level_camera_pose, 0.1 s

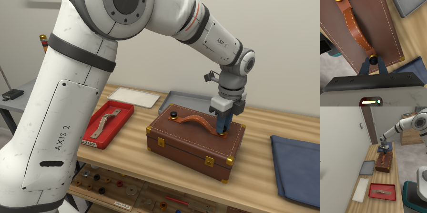R 196 414 495, 0 100 -1, 79 1 61, 23. Camera 1355, -1 56 83, 100 1 0
R549603374500600499579501561023

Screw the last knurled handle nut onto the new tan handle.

R549604374499600499598501518000
